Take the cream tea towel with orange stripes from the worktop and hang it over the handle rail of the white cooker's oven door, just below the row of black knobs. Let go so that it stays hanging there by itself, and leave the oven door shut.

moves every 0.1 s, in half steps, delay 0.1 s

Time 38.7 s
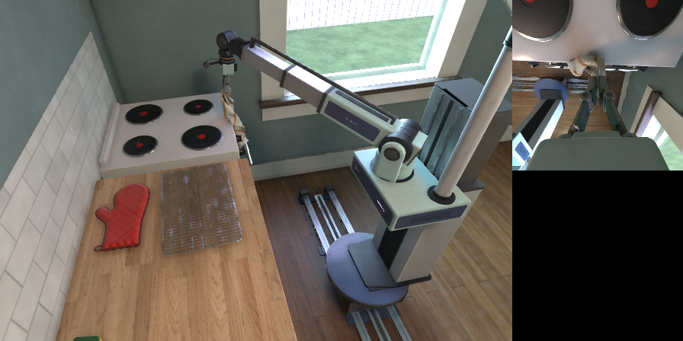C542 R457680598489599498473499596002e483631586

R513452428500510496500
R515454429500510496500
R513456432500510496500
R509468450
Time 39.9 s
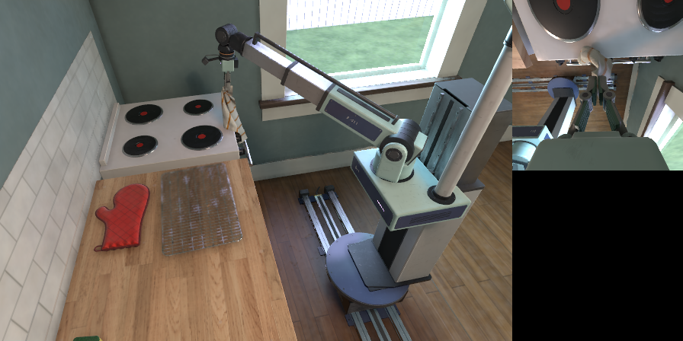C542 R461669581492600499481499598002e485621569

R505510470494526510500
R506514457492536514500
R507516453492538514500
R505518453490538513500
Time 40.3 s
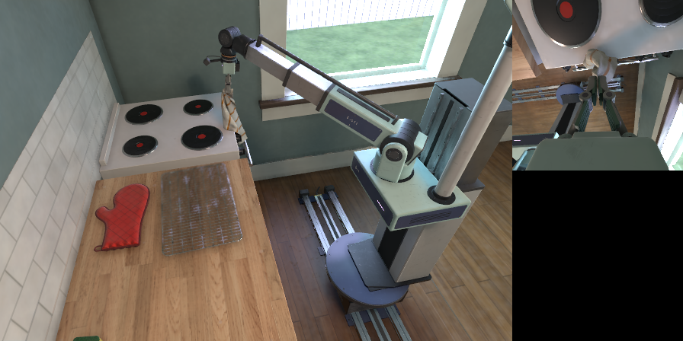C542 R461671577486599497495502600002e488622567

R505524453490536513500
R508534452491530512500
R509542450494524510500
R509548450494520510500
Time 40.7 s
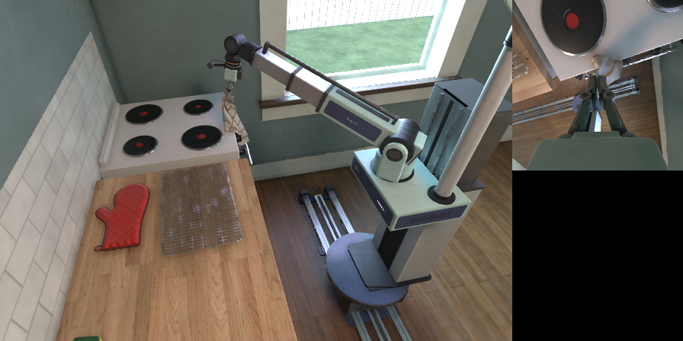C542 R463675569479598496514507599002e494627560

R507548449494518510500
R506536464
hold
hold
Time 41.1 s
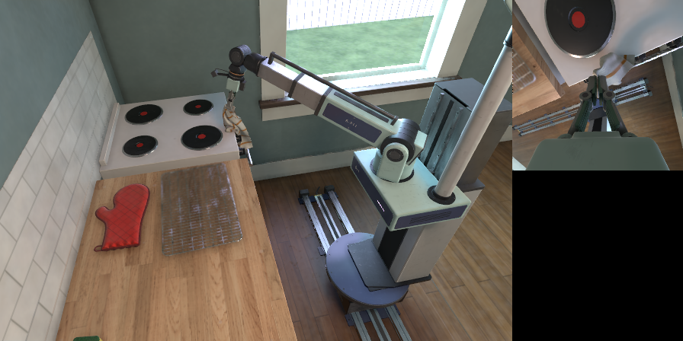C542 R464682561473596495522511597002e499635553

hold
hold
hold
hold
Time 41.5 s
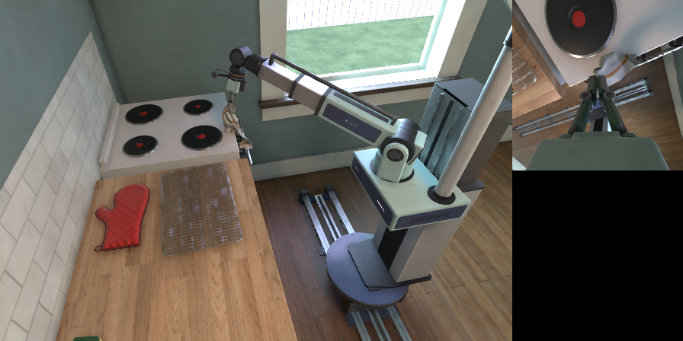C542 R464683561473596495523511597002e500635552

hold
R500492500497514497500
R499486502494528493500
R499480502492538493500
